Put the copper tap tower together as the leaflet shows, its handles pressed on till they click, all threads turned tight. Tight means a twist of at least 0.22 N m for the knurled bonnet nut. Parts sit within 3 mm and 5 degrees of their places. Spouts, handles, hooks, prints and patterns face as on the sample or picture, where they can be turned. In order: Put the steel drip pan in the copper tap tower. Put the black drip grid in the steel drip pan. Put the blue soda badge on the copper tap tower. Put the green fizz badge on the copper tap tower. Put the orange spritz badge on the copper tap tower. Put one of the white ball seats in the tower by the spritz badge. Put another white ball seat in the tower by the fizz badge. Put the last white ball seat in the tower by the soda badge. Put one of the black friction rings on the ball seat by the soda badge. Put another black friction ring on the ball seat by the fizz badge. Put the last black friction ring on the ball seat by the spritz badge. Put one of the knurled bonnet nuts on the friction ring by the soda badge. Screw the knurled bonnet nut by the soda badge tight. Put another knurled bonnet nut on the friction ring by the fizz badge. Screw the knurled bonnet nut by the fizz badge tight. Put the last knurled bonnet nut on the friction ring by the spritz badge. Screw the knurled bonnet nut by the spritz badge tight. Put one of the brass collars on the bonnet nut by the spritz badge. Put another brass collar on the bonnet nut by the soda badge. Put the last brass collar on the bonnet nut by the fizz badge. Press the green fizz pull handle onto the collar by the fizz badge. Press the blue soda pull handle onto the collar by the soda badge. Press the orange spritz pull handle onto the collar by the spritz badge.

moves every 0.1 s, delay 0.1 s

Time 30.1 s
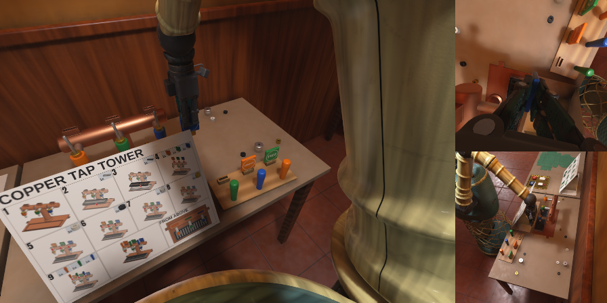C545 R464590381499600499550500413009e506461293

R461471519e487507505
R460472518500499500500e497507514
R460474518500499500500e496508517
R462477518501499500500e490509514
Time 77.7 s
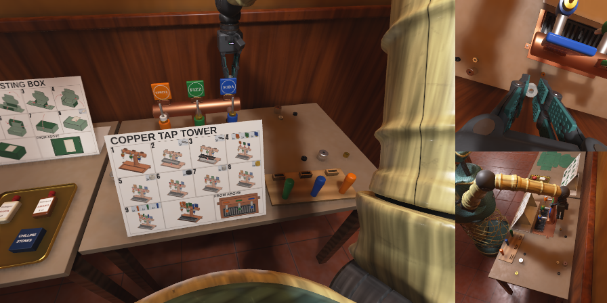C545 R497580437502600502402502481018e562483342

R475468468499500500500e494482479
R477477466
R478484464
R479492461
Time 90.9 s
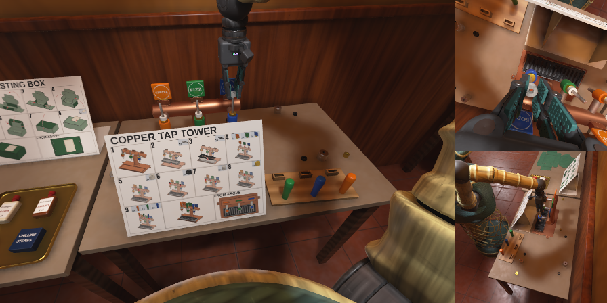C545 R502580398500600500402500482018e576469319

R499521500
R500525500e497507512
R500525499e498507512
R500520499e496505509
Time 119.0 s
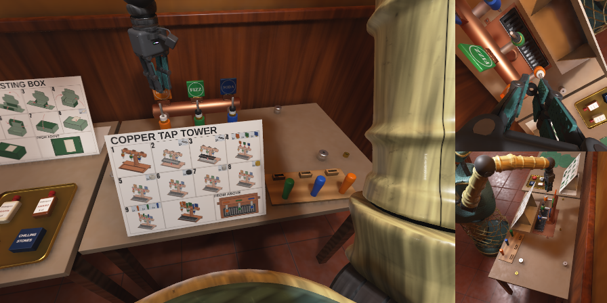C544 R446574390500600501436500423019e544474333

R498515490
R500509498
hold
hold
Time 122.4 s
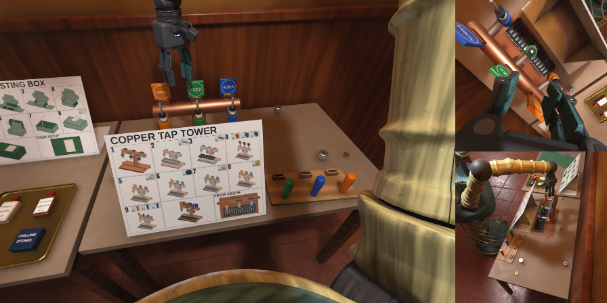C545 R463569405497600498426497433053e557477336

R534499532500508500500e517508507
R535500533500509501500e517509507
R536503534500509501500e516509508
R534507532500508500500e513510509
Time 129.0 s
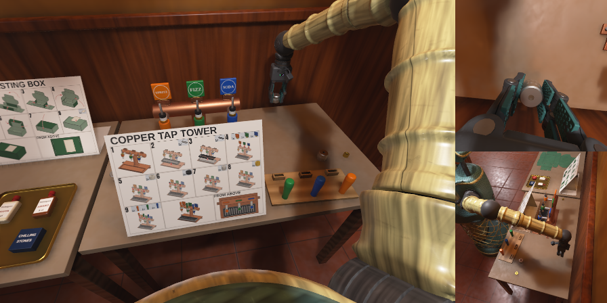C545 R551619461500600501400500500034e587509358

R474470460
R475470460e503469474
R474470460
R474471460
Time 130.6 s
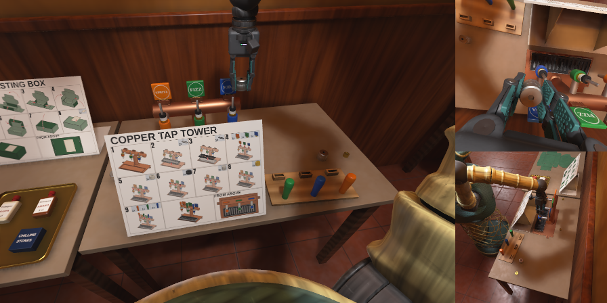C544 R505573401501600500400501499034e578467317

R486503490
R493508496
R498507499
hold
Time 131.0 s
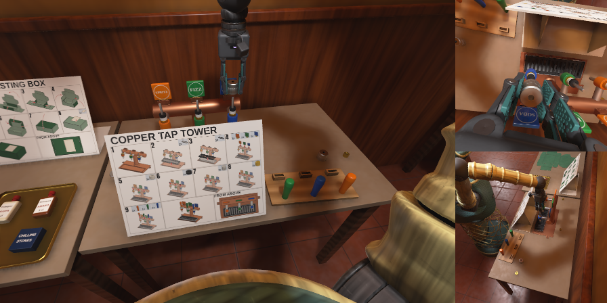C545 R501576398500600500400500499034e575467316

hold
hold
R499504500
R500509500
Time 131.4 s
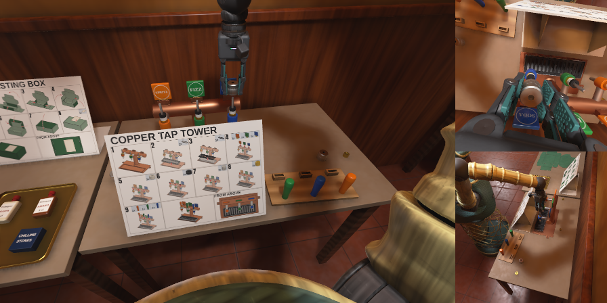C545 R501576398500600500400500499034e575467317

R500511500
R500512500
R499517499
R499523499e498505510
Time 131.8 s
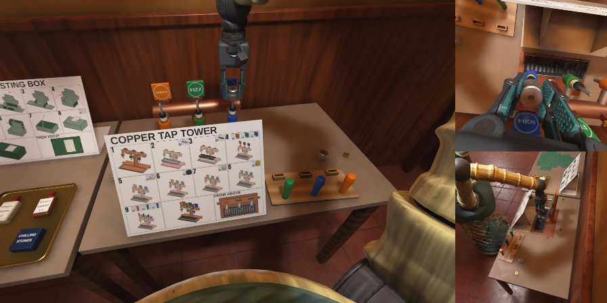C545 R501583398500600500400500499034e573468319

R500526500e498507512
R500525500e497506511
R499521499
R499513500
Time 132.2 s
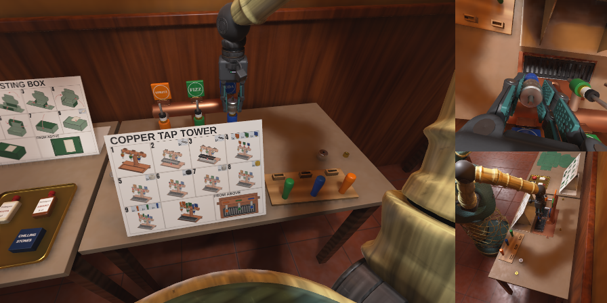C545 R501593398500600500400500499034e572471324

R499506499
hold
R499499499
hold
R499499499500503500500
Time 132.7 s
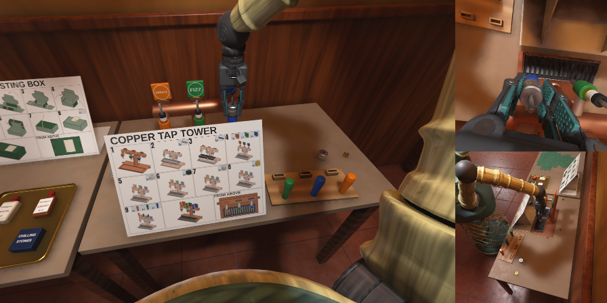C545 R502595398500600500400500499033e571471325

R499499499500521501500
R499499499500540501500e470486486
R499499499500548500500
R499499499500550500500e458486482
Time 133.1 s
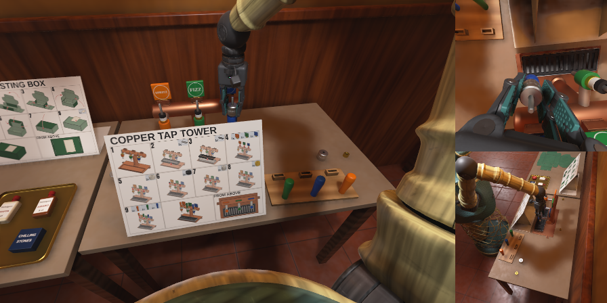C545 R502595398500600500407500538033e560466320

R499499499500550500500
R499499499500550500500e456490483
R499498499500550500500
R499498499500550500500e455495484
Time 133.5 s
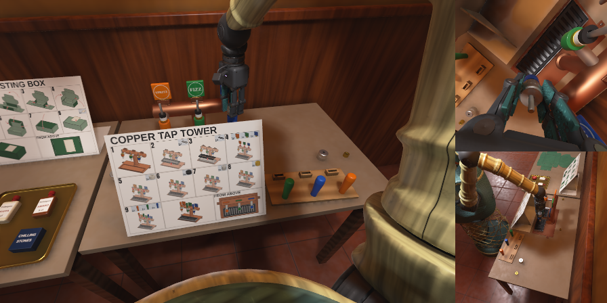C545 R502595398500600500458500591033e541462312

R499498499500550499500
R499498499500549499500e453500485
R499498499500549499500
R500498499500550500500
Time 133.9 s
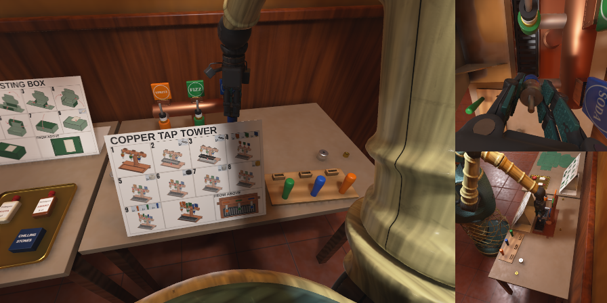C545 R501595398500600500531500595033e521462306

R500498499500550500500e453507487
R500498499500547499500
R500497499500538499500
R499497499500526500500e477507494
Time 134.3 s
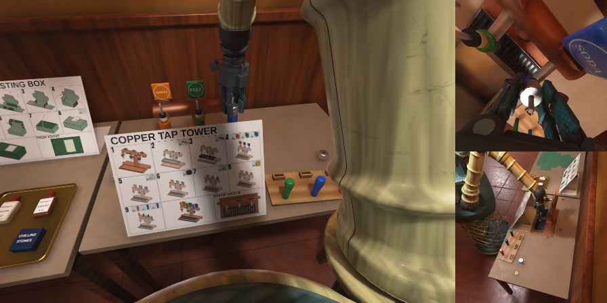C545 R501596398500600500586500551033e503465301

R500497499500513500500
hold
hold
R500497499499500500517
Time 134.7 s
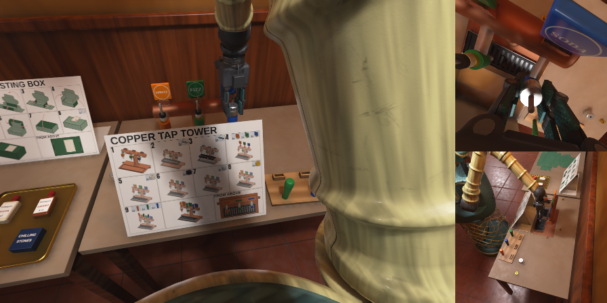C545 R502596398500600500594500535033e500466300

hold
hold
hold
R500501500500496500500
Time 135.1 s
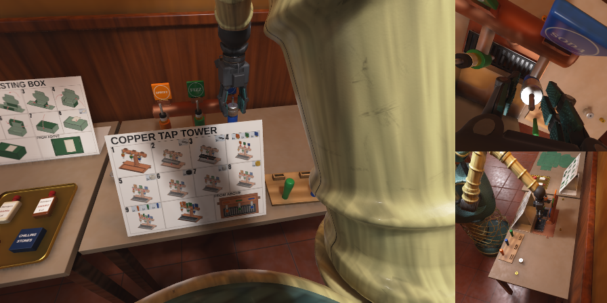C545 R502595398500600500594500535051e500466300

R500501500500477500500
R500500500500457500500e539489509
R500500500500449500500
R500500500500447500500e550491512
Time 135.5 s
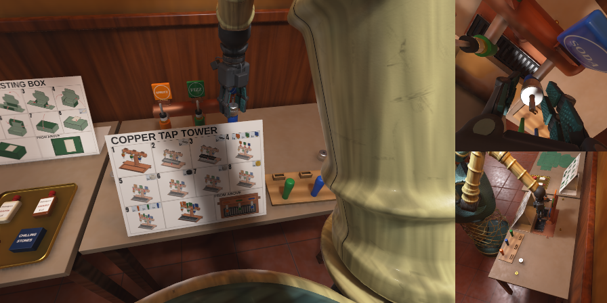C545 R502595398500600500570500571051e513463304

R499500499500447500500
R500500500500447500500e551497515
R500500500500447500500
R499500500500447500500
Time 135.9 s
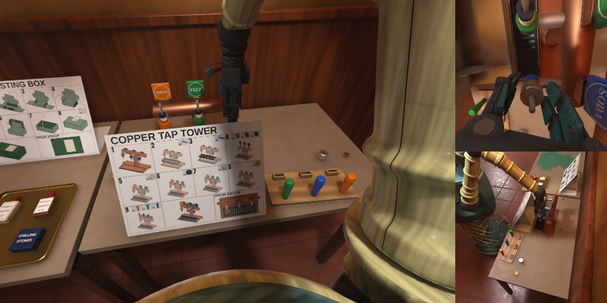C545 R501595398500600500497500600051e535461310

R499500500500446500500e550506517
R500500500500447500500
R501500500500447500500
R499500499499447500500e548515520
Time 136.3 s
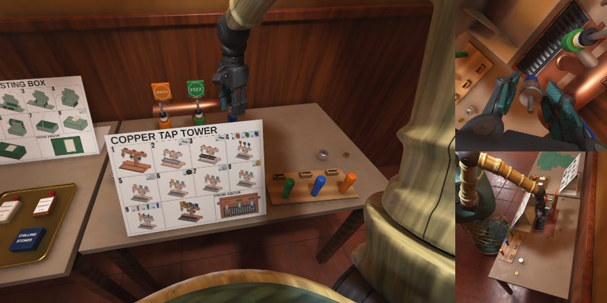C545 R501595398500600501426500567051e555464317

R498500499499447500500
R500501500500447500500
R500500500500447500500e543522520
R499499499500447500500
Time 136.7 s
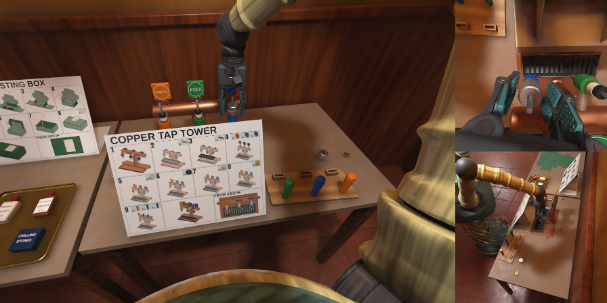C545 R501595398500600500400500492051e575473326

R500501500500447500500
R500501500499447500500e535527519
R499500500499447500500
R500500500500447500500e529528517
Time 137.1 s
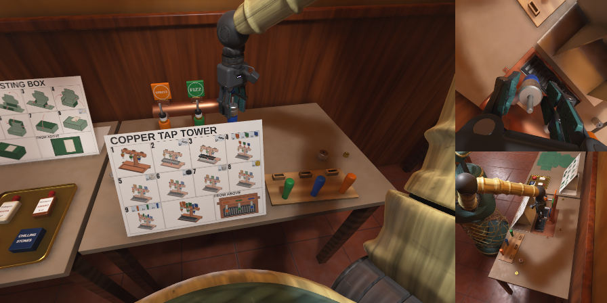C545 R502595398500600500437500423051e590484335

R499500500500447500500
R499500499500447500500e523527515
R499500499500446500500
R500500500500446500500
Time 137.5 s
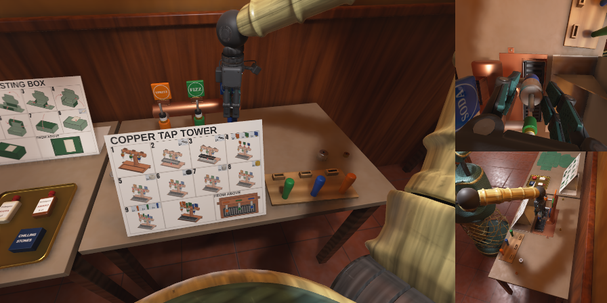C545 R501595398500600500512500401051e600496341

R499500500500447500500e516525513
R499500499500447500500
R500501499500447500500
R500500500500449500500e511521509
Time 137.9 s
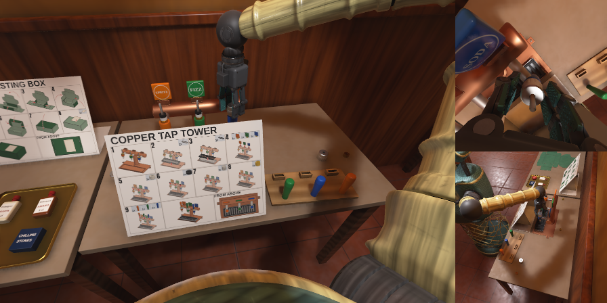C545 R501595398500600500580500440051e606505346

R499499500500459500500
R500500500500471500500
R499499499500485500500
hold
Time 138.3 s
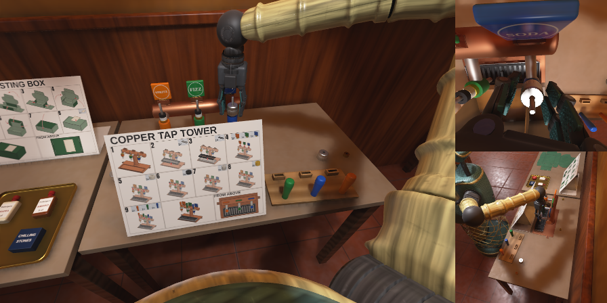C545 R501595398500600500600500491051e608510348

hold
R500501500500500500460
R500500500500500500460
R500500500500500500460
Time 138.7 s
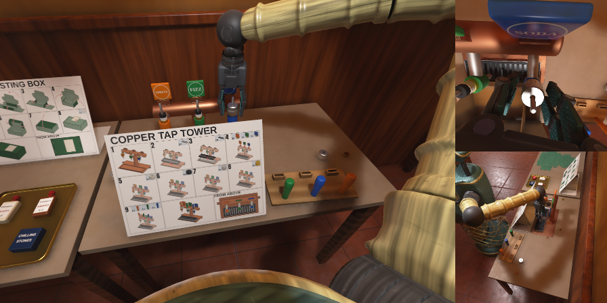C545 R501595398500600500600500493046e608510348

R499499499500500500463
hold
hold
R498500499500523500500e496494498
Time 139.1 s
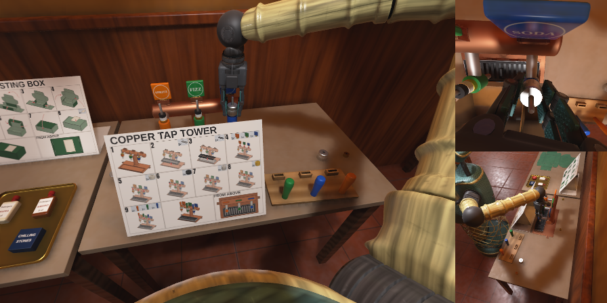C545 R502595398500600500600500493034e608510348

R498500499500546500500
R498500499500554500500
R498500499500555500500e488479491
R498500499500555501500
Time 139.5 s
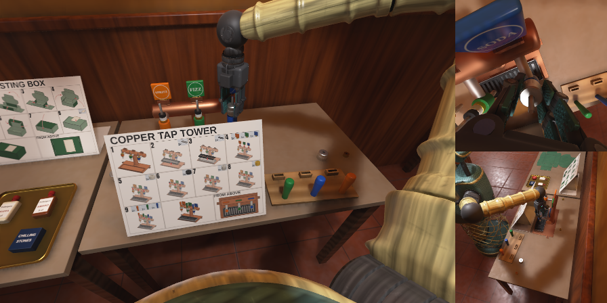C545 R502595398500600500576500435034e604502344

R498500499500555500500e485477489
R498500499500555500500
R498500499500555500500e481474487
R498499499500556500500
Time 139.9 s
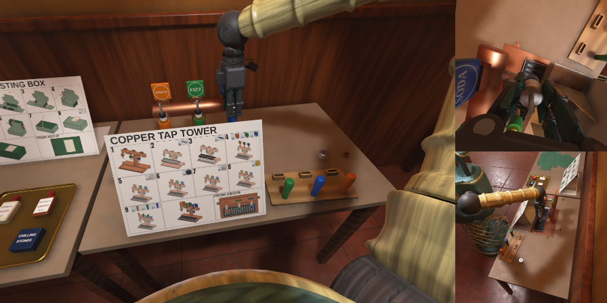C545 R502595398500600500504500400034e597492339

R498499499500556500500e475473484
R498499499500555500500
R498499499500555500500e470473483
R498499499500555500500
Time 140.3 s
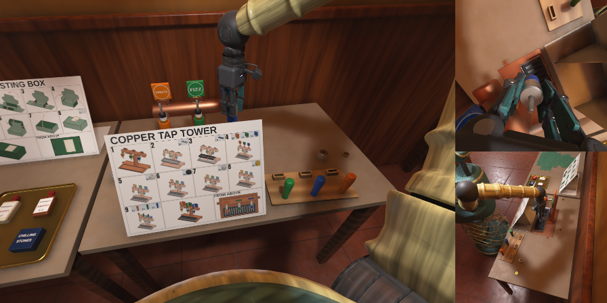C545 R502595398500600500429500429034e585481332

R498499499500555500500e463474481
R499499499500555500500
R499499499500555500500e458477480
R499499499500555499500e456479481
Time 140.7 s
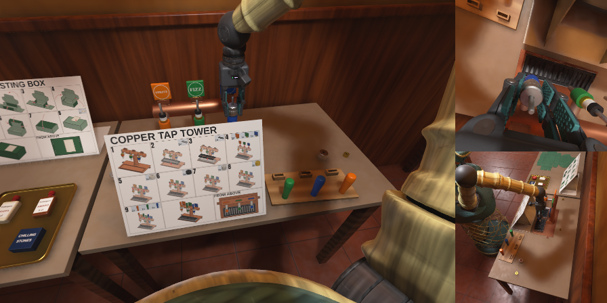C545 R502595398499600500400499504033e569470324

R499499499500555499500
R499499499500555500500
R499499499500555499500e451487481
R499498499500555499500
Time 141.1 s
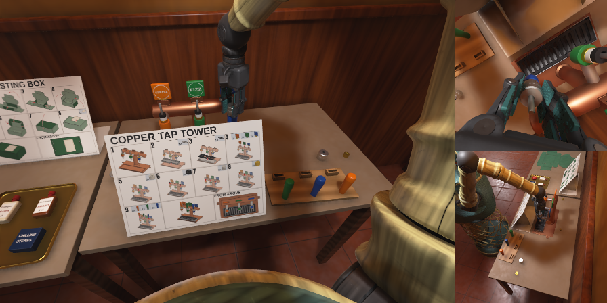C545 R502596398499600500435500576033e549463316

R499498499500555500500
R499498499500554499500e449495483
R500498499500554499500
R500498499500554500500
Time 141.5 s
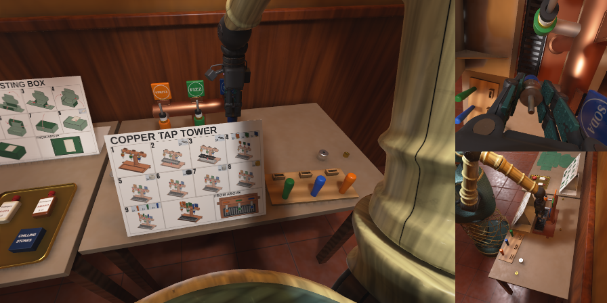C545 R501596398499600500512500599033e528461308

R500498499500554499500e448505484
R500498499499554499500
R500497499499552500500
R500497499500542499500
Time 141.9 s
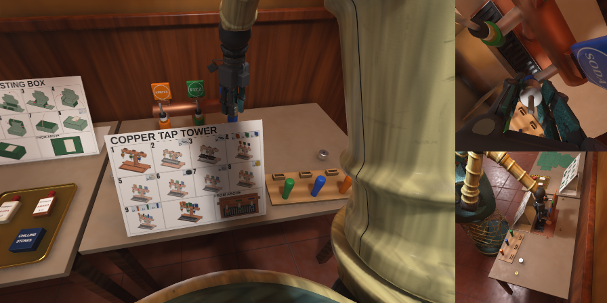C545 R501596398499600500580500560033e507464302

R500497499500529499500e473508493
R500497499500515500500
hold
hold
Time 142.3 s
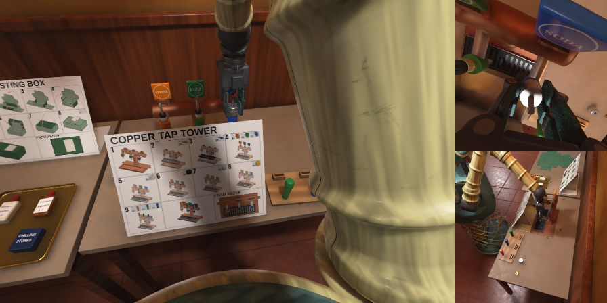C545 R501596398500600500596500526033e500466300

R500497499500500500517
hold
hold
hold
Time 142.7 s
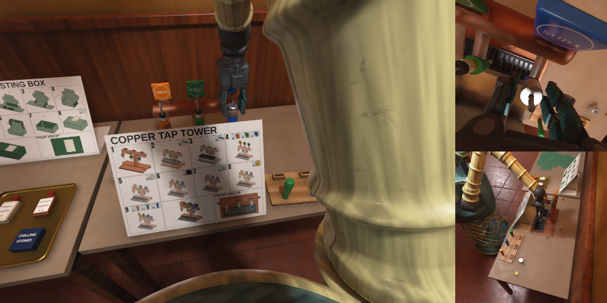C544 R501595398500600501597500526050e500466300

R500501500499496500500
R500500499499477500500
R500500500500457500500
R500500500500448500500e547489511
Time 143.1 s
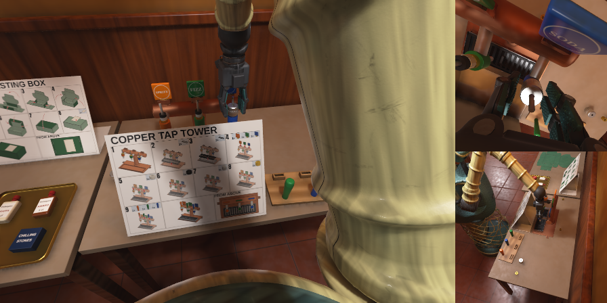C545 R502595398500600500588500548050e508464302

R500500500500447500500
R499500500500447500500
R499500500500447500500e551496515
R500500500500447500500
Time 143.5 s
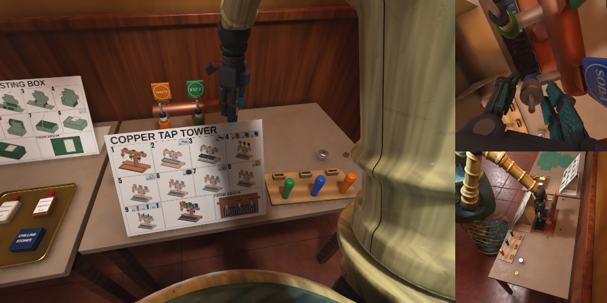C545 R501595398500600500526500597050e529461308

R501500500500447500500
R500500499500447500500e550505517
R499500499500447500500
R500500500500447501500
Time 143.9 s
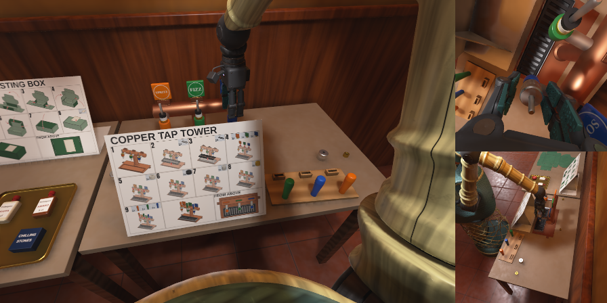C545 R502595398500600500448500585050e550463316

R499500500499447500500e547515520
R499500500499447500500
R500501500500447500500
R500500500500447500500e542521519
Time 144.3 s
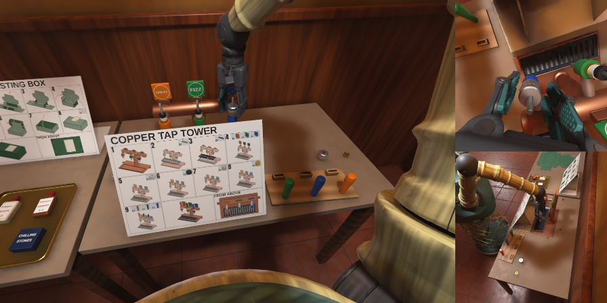C545 R501595398500600500402500522050e569470324

R499500499500447500500
R499500500500447500500e538526520
R499500500500447500500
R500500500500447500500
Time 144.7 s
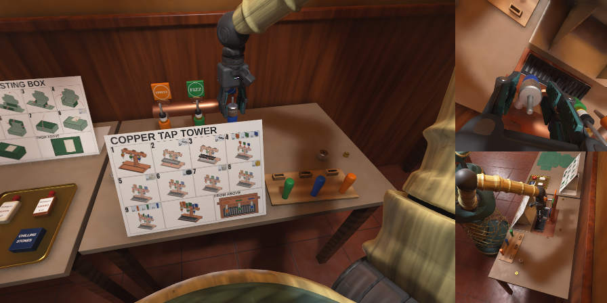C545 R501595398500600500417500444050e586481332

R500501499500447500500e529528517
R499500499500447500500
R499500500500447500500e523527516
R499500500500447500500
